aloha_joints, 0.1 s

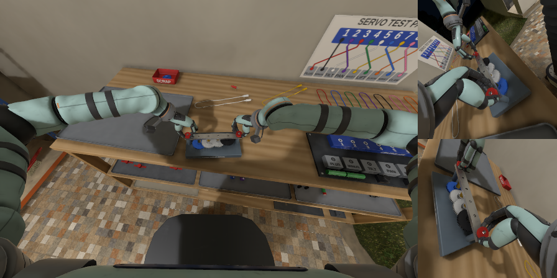R joints 72 63 -74 118 71 -59 59, 477 -116 98, -1 0 -100, 78 62 0, 18, tips 8 24 104, 20 54 105, 5 55 105. L joints 76 59 -75 104 115 -53 -17, 468 92 98, 0 0 -100, -11 99 0, 17, tips 17 -25 104, 20 -54 105, 5 -55 105. Torso joints 236. Base. Head 1 48. Camera 140 1 549, 56 1 -83, 1 -100 0
[1.327, 1.025, -1.310, 1.814, 2.011, -0.932, -0.297, 0.21, 0.017, -0.025, 0.104, 0.020, -0.054, 0.105, 0.005, -0.055, 0.105, 1.263, 1.102, -1.285, 2.065, 1.231, -1.024, 1.033, 0.22, 0.008, 0.024, 0.104, 0.020, 0.054, 0.105, 0.005, 0.055, 0.105, 0.236, 0.000, 0.000, 0.000, 0.013, 0.837]

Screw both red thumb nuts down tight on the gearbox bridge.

[1.328, 1.025, -1.309, 1.814, 2.011, -0.933, -0.295, 0.04, 0.016, -0.028, 0.103, 0.020, -0.053, 0.104, 0.005, -0.054, 0.104, 1.265, 1.099, -1.285, 2.065, 1.232, -1.031, 1.040, 0.05, 0.010, 0.027, 0.103, 0.020, 0.052, 0.104, 0.005, 0.053, 0.105, 0.236, 0.000, 0.000, 0.000, 0.014, 0.837]
